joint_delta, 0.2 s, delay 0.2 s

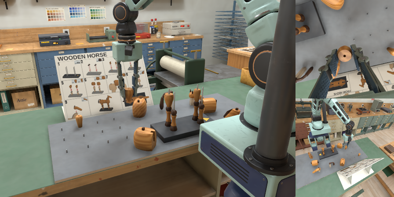R joints -4 32 27 99 -18 52 39, 487 213 171, 1 1 -100, 0 100 1, 34. Torso joints 431. Base. Camera -340 495 479, 85 -37 -37, -41 -91 -2

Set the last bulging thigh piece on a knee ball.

R600351527639574501408491 B500500500
